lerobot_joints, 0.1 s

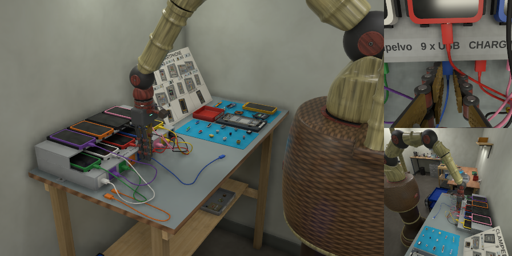R joints -3 50 28 70 0 33 3, 686 38 40, -2 -1 -100, 1 -100 1, 15. Torso joints 417. Base. Camera -38 994 662, 45 -80 -40, -87 -50 1
{"j1.pos": -3.3, "j2.pos": 50.4, "j3.pos": 27.6, "j4.pos": 69.6, "j5.pos": -0.3, "j6.pos": 33.3, "j7.pos": 2.9, "grip.pos": 11, "t1.pos": 416.9, "forward.pos": 0.0, "left.pos": 0.0, "turn_left.pos": 0.0}

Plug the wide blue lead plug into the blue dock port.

{"j1.pos": -3.2, "j2.pos": 50.6, "j3.pos": 27.2, "j4.pos": 68.6, "j5.pos": -0.5, "j6.pos": 32.3, "j7.pos": 3.0, "grip.pos": 0, "t1.pos": 416.9, "forward.pos": 0.0, "left.pos": 0.0, "turn_left.pos": 0.0}
